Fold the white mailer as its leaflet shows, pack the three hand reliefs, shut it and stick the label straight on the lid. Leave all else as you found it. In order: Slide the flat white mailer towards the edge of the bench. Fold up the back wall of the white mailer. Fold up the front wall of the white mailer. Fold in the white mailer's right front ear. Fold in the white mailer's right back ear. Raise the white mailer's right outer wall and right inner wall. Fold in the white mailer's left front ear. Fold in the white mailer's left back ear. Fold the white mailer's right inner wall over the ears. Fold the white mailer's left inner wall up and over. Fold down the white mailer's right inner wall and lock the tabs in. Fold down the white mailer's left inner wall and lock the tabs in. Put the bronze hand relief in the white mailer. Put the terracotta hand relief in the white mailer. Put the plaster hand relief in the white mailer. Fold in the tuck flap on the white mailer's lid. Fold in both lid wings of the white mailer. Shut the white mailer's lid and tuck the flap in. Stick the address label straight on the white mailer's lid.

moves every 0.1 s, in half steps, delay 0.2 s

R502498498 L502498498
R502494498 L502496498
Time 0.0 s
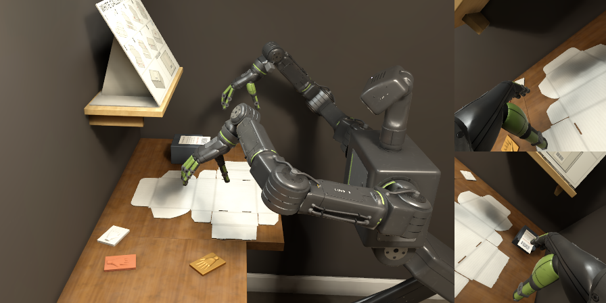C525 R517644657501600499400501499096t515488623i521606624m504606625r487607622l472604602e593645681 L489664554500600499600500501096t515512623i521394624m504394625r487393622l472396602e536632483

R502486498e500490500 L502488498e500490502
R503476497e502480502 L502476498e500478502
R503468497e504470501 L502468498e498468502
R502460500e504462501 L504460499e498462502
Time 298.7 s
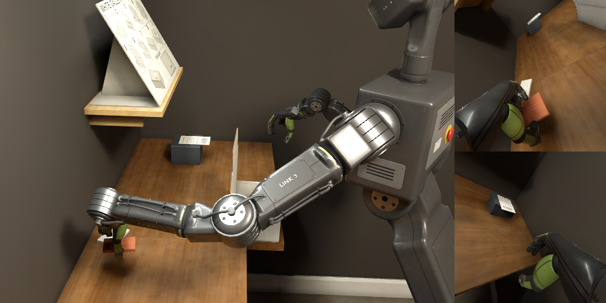C525 R552668648485598515431479569051t515514624i524579625m506579626r490541566l478539560e643661609 L437685501500600504516504401032t516485609i516421610m506455565r490458558l478459552e509632452

Lt501482496i503520493m500500499r500499499l500500499 B474473542
B466465553
B464462557
B466463554
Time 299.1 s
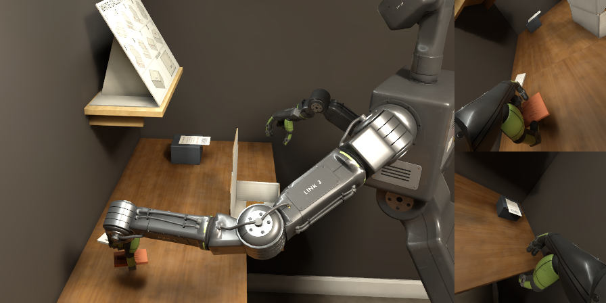C525 R552668642484598513423479560051t515514624i524579625m506579626r490541566l478539560e647661614 L454685482499600504528504404032t516485609i516421610m506455564r490457557l478459551e532632441

L495504503500500500500 B472469546
B481480531
B492492514
hold
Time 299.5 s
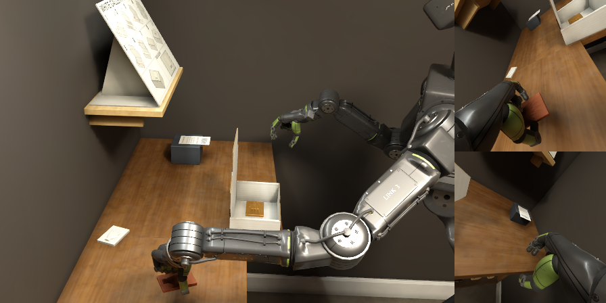C525 R555667636481598510416479549051t515514624i524579625m506579626r490541566l478539560e650661621 L480684464498600504541504409032t516485609i516421610m506455564r490457557l478459551e561632435

hold
L500500498
hold
hold
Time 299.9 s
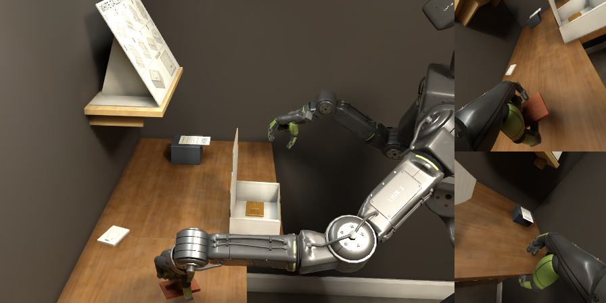C525 R552668634482598511415479549051t515514624i524579625m506579626r490541566l478539560e650661621 L478686463499600504541504409032t516485609i516421610m506455564r490457557l478459551e561632435

hold
hold
hold
hold
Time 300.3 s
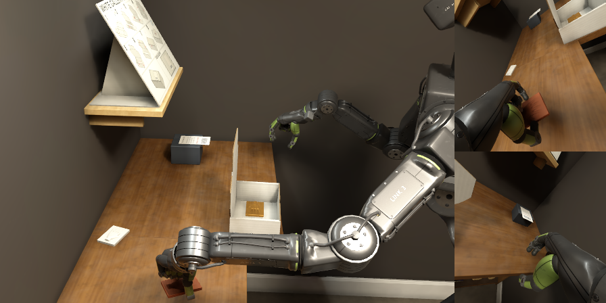C525 R553668635482598510415479549051t515514624i524579625m506579626r490541566l478539560e650661621 L480685463498600504541504409032t516485609i516421610m506455564r490457557l478459551e561632434

L531486512500492500500
L564474523500486500500
L577470527500486500500
L578468532500484500500
